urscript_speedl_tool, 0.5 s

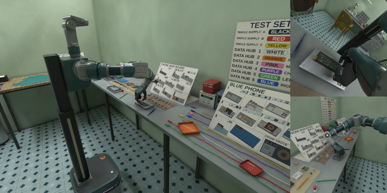R -60 534 1161, -3 100 -4, -81 -5 -59, 9, tips 18 30 106, 18 64 108, 6 43 74, -9 40 66, -21 39 59. Base. Camera 565, -2 39 92, 100 5 0

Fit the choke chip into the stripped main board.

speedl(in_tool([0.024, -0.025, -0.003, 0.02, 0.04, -0.70]), a=5)
rq_move(253)
set_thumb([0.000, 0.009, 0.000])
set_index([0.002, -0.017, 0.000])
set_middle([0.000, 0.000, 0.000])
set_ring([0.000, 0.000, 0.000])
set_little([0.000, 0.000, 0.000])
set_base([0.000, 0.000, 0.000])
